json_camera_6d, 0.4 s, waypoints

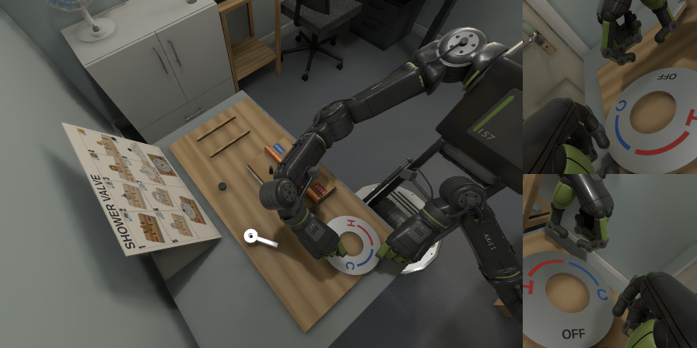R 165 185 642, 23 51 83, 71 50 -50, 22, tips 16 21 106, 17 73 107, 6 44 74, -10 40 66, -21 39 59. L 322 196 641, -8 56 82, 75 -51 42, 9, tips 17 -29 105, 18 -63 105, 6 -44 72, -10 -40 64, -22 -39 58. Camera 720, -7 -46 -88
{"right": {"position": [0.165, 0.185, 0.642], "rotation": [0.665, -0.705, 0.246, 0.710, 0.495, -0.501], "gripper": 0.022, "thumb": [0.016, 0.021, 0.106], "index": [0.017, 0.073, 0.107], "middle": [0.006, 0.044, 0.074], "ring": [-0.010, 0.040, 0.066], "little": [-0.021, 0.039, 0.059]}, "left": {"position": [0.322, 0.196, 0.641], "rotation": [-0.652, -0.654, 0.384, 0.754, -0.506, 0.419], "gripper": 0.009, "thumb": [0.017, -0.029, 0.105], "index": [0.018, -0.063, 0.105], "middle": [0.006, -0.044, 0.072], "ring": [-0.010, -0.040, 0.064], "little": [-0.022, -0.039, 0.058]}}

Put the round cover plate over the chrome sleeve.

{"right": {"position": [0.174, 0.214, 0.643], "rotation": [0.487, -0.790, 0.374, 0.844, 0.315, -0.433], "gripper": 0.022, "thumb": [0.016, 0.022, 0.106], "index": [0.016, 0.072, 0.108], "middle": [0.006, 0.044, 0.075], "ring": [-0.010, 0.040, 0.066], "little": [-0.021, 0.039, 0.060]}, "left": {"position": [0.323, 0.195, 0.641], "rotation": [-0.650, -0.654, 0.386, 0.756, -0.505, 0.417], "gripper": 0.021, "thumb": [0.016, -0.021, 0.106], "index": [0.017, -0.072, 0.107], "middle": [0.006, -0.043, 0.075], "ring": [-0.010, -0.040, 0.066], "little": [-0.021, -0.039, 0.060]}}
